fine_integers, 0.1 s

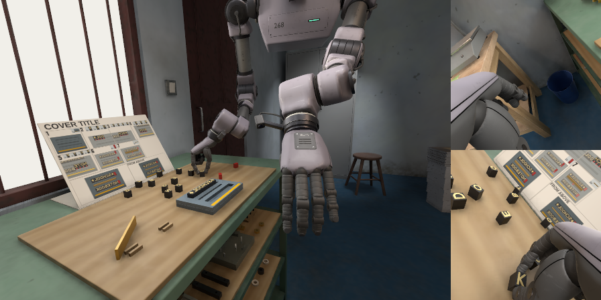R 217 -367 36, 0 0 -100, 20 -98 0, 6, tips 14 31 124, 22 61 126, 5 43 72, -11 40 64, -27 38 58. L 622 -38 105, 0 0 -100, -100 0 0, 96, tips 15 12 123, 26 -105 124, 5 -106 125, -16 -106 122, -40 -102 103. Base. Camera 990 -59 292, -95 -25 -21, -24 97 -5
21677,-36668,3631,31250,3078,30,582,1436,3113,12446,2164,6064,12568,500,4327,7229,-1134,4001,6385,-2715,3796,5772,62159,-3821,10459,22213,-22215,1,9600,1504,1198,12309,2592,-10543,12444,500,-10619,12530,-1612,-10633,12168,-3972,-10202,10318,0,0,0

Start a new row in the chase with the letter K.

21678,-36669,4083,31249,3078,32,0,1648,4439,12055,2072,4864,12116,500,4326,6942,-1134,4000,6097,-2710,3792,5667,62151,-3801,10445,22213,-22215,1,9600,1500,1194,12310,2592,-10540,12445,500,-10616,12531,-1611,-10633,12168,-3972,-10201,10319,8,-5,0
